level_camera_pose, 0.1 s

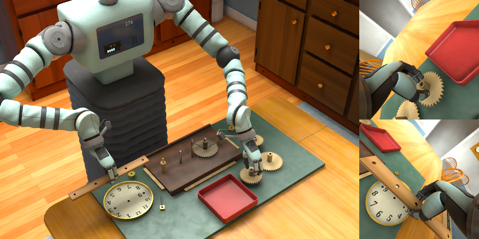R -265 1127 1089, 0 100 0, 58 0 -82, 27, tips 13 19 104, 18 59 105, 4 59 105. L 214 1204 1178, 0 100 0, -58 0 82, 28, tips 13 -19 104, 20 -60 105, 5 -60 105. Base. Camera 1264, -2 63 77, 100 3 0
R434782522500600500558500418027t500500500i500500500m500500500 L554801544500600500442500582028t500500500i500500500m500500500 B500500500

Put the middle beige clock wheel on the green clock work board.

R434782522500600500558500418012t502519495i499488497m500494498 L553800545500600500442500582029t500501501m500501500
